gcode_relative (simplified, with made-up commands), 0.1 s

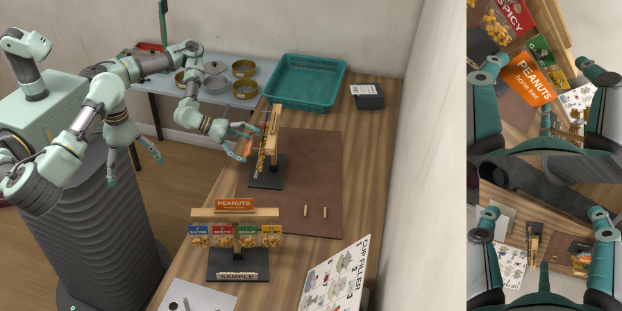R 380 -55 1183, 0 0 -100, 0 100 0, 142, tips 0 -82 147, 71 41 147, -71 41 147. L 546 355 980, 88 25 -41, 40 9 91, 117, tips 0 63 149, 62 -32 148, -60 -31 148. Base. Camera 1030 -660 1950, -35 65 -68, 90 43 -5

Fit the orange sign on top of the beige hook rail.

T2 G91 G1 X-3.6 Y2.2 Z1.9 A-2.0 B1.0 C-1.0 S102.7
